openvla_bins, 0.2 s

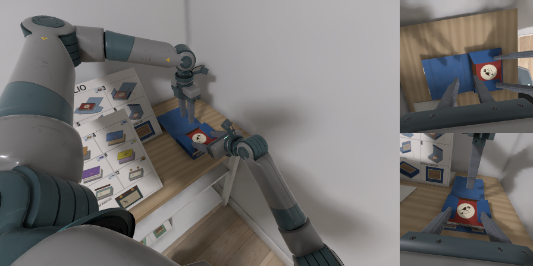R 17 26 737, -53 -8 85, 77 -45 44, 89. L -55 -69 767, 0 70 71, 63 55 -54, 45. Base. Head 32 46. Camera 587, 0 -70 -72

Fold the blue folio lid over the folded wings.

128 128 128 128 128 128 177 126 129 132 129 128 128 90 128 128 128 128 128
